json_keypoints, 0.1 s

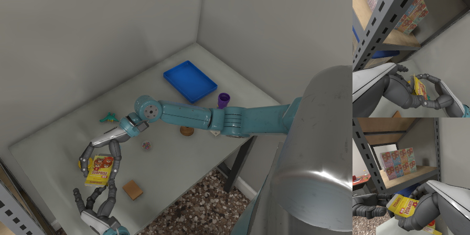R 533 9 156, -25 77 -59, 94 34 4, 53, tips 16 13 125, 20 81 126, 5 81 126. L 497 42 171, 35 -93 -11, -83 -36 42, 54, tips 23 -21 125, 23 -125 114, 4 -55 125. Base. Camera 215 302 940, 22 -57 -79, -90 -43 6
{"right": {"points": [563.0, -83.5, 226.8, 498.3, -3.5, 155.0, 567.0, 21.2, 157.8], "thumb": [15.7, 12.9, 124.5], "index": [20.3, 80.7, 125.5], "middle": [4.9, 81.4, 126.1]}, "left": {"points": [455.0, 153.9, 185.2, 465.7, 28.7, 187.1, 527.6, 55.6, 155.9], "thumb": [22.7, -20.9, 124.9], "index": [23.4, -125.2, 114.2], "middle": [3.6, -55.4, 125.3]}, "base": [0.0, 0.0, 0.000]}

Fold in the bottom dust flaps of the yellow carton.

{"right": {"points": [562.9, -83.5, 226.7, 505.2, -1.0, 155.3, 560.0, 18.7, 157.4], "thumb": [16.1, 23.0, 123.5], "index": [20.3, 72.8, 125.0], "middle": [5.2, 79.2, 125.9]}, "left": {"points": [455.3, 154.0, 184.9, 466.3, 29.0, 186.6, 527.7, 55.7, 155.7], "thumb": [22.7, -21.0, 125.0], "index": [23.5, -125.4, 114.5]}, "base": [-0.2, -0.1, 0.000]}
